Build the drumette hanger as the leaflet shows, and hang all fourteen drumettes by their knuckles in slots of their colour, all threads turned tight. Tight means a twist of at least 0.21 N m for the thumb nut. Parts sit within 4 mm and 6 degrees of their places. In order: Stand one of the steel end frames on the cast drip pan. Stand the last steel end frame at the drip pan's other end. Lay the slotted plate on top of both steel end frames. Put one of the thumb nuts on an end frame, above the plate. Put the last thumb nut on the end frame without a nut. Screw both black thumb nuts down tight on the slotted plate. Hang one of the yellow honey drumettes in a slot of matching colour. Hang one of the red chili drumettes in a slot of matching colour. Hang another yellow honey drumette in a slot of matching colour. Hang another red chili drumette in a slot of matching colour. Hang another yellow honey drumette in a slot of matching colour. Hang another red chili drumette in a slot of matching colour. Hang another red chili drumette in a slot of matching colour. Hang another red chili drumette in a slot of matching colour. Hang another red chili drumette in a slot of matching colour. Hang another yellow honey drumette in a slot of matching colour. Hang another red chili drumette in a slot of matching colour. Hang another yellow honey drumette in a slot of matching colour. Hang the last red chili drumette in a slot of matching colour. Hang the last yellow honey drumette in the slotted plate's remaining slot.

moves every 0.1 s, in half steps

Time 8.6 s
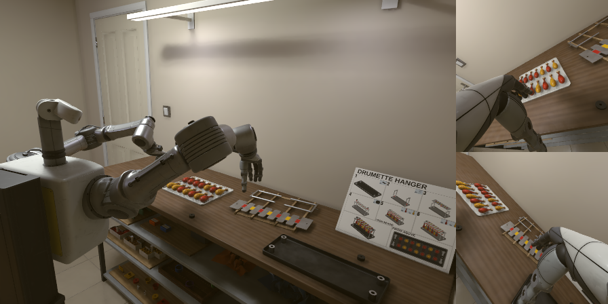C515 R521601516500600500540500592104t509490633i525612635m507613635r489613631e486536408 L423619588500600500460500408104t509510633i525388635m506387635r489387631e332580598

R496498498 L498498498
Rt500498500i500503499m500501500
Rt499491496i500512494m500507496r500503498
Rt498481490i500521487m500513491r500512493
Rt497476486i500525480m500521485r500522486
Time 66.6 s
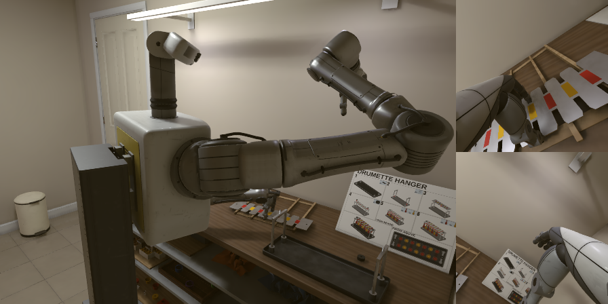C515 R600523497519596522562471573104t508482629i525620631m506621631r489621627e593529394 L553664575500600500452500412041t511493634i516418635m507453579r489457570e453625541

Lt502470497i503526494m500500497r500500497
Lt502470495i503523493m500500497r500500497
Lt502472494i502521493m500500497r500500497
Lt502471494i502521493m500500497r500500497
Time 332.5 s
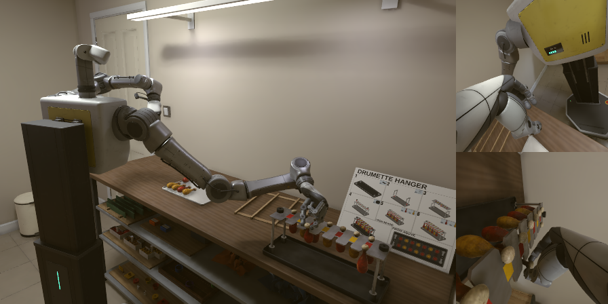C515 R572624481453562437581500441006t516535634i517566635m507548568r489547561e491610524 L407572614500600500473500596035t514475634i525423636m507424635r489456571e322519670

R509506515t501506499i500494499
R503504508t500502500i500498500
Rt500499500i501500500
Ri500500499
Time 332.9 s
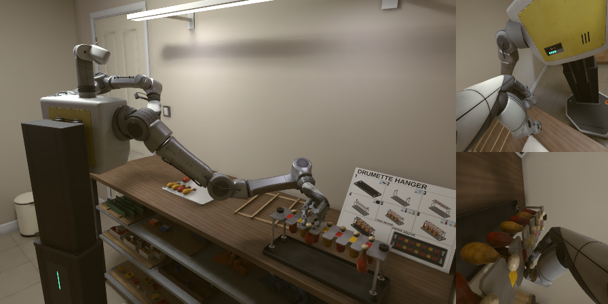C515 R574626483454562437581500441008t516534634i517567636m507548568r489547561e492609526 L407572614500600500473500596035t514475634i525423636m507424635r489456571e322519670

Rt500499499i500501499
hold
Rt500497500i500503500
Rt500496500i500504500
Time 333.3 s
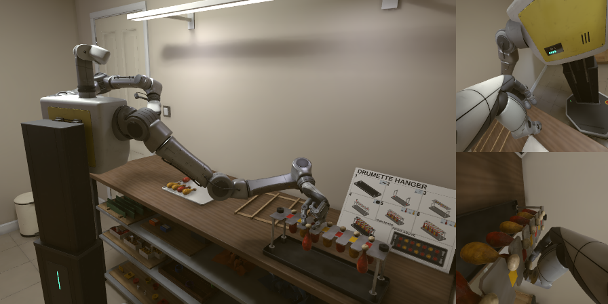C515 R574626483454562437581500441010t516532633i517568635m507548568r489547561e492609526 L407571614500600500473500596035t514475634i525423636m507424635r489456571e322519670

Rt500498500
Rt500499500i500503500m500499504r500499503
Rm500499506r500499506
Rt500499501m500500506r500499506
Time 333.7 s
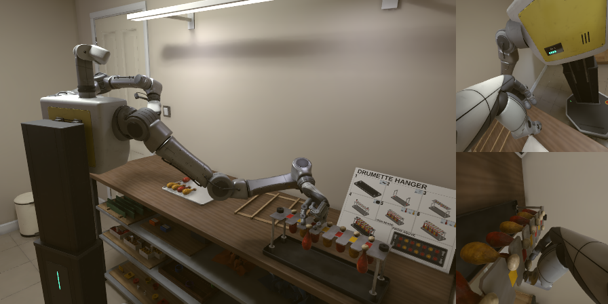C515 R574626483454562437581500441014t515530633i517572635m507547571r489546563e492609526 L407571614500600500473500596035t514475634i525423636m507424635r489456571e322519670

Rm500500507r500499506
Ri499500500r500498505
Rt500499500m500499504
R498492500i500501500m499500502r500499502
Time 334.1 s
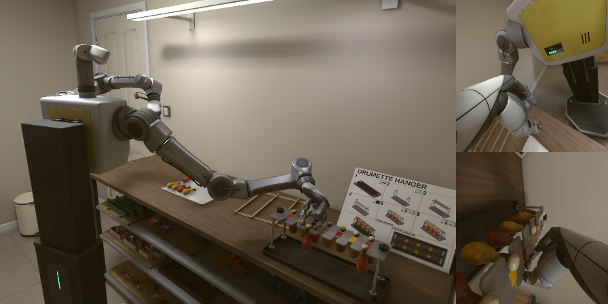C515 R574626483454562437581500441015t515529634i516573635m507547578r489544570e492609526 L407572614500600500473500596035t514475634i525423636m507424635r489456571e322519670

R496476502498498500500i500501500m499500502
R493460509498494502500
R482460526492484503500
R472470547488474505500
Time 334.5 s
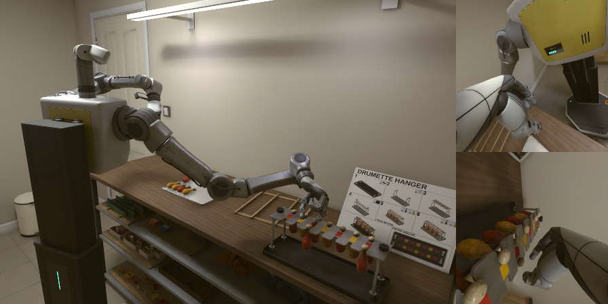C515 R574620485455561434583500444016t515528634i517574635m506547580r489543571e491610526 L407571614500600500473500596035t514475634i525423636m507424635r489456571e322519670

R460482570482462506500
R452486587480450504500e429568492
R447492595480444504500
R445496595482440502500
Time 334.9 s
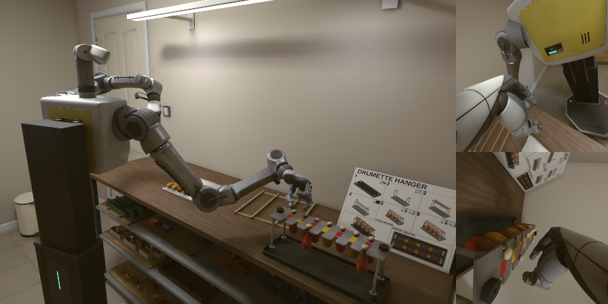C515 R566616502481549415597497476016t515528634i517574635m506547580r489543571e477624525 L407572614500600500473500596035t514475634i525423636m507424635r489456571e322519670

R445502595486438497500
R447508597491438495500
R449512597497438494500
R449516597502438496500
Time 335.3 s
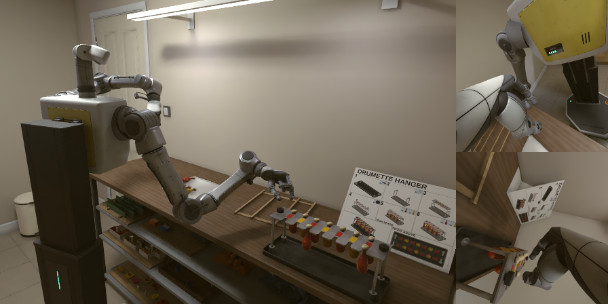C515 R558617520516543411599494515016t515528634i517574635m506547580r489543571e459634520 L407571614500600500473500596035t514475634i525423636m507424635r489456571e322519670

R450522595506438495500e430526456
R454530595512438495500e435518450
R458538594518438498500
R460544594522440504500
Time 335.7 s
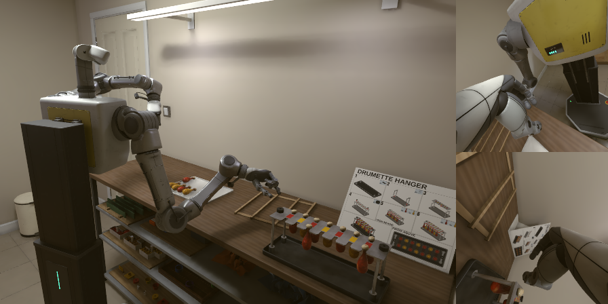C515 R550623543558547433579488560016t515528634i517574635m506547580r489543571e444639510 L407571614500600500473500596035t514475634i525423636m507424635r489456571e322519670

R460550594523442510500
R461556596526442518500
R457558596526444526500
R452556595523448532500
